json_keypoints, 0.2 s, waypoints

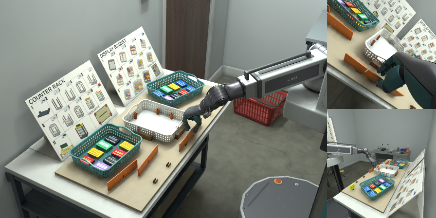R 420 471 68, -1 0 -100, 98 20 -1, 15, tips 15 33 122, 24 62 122, 6 62 123, -8 32 78, -18 33 71. Base. Camera -401 1636 1139, 53 -63 -56, -76 -65 1
{"arm": {"points": [420.9, 470.9, 188.4, 402.9, 467.2, 68.6, 436.8, 474.1, 68.3], "thumb": [14.7, 32.5, 122.1], "index": [23.5, 62.0, 122.4], "middle": [6.4, 62.4, 122.6], "ring": [-8.4, 31.5, 78.2], "little": [-18.2, 32.5, 70.5]}, "base": [0.0, 0.0, 0.000]}

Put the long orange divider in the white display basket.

{"arm": {"points": [420.6, 471.0, 173.8, 402.5, 467.3, 54.0, 436.7, 474.4, 53.7], "thumb": [14.5, 32.2, 122.4], "index": [24.3, 62.3, 122.8], "middle": [6.4, 63.2, 123.1], "ring": [-8.6, 32.0, 78.3], "little": [-17.7, 32.8, 70.9]}}
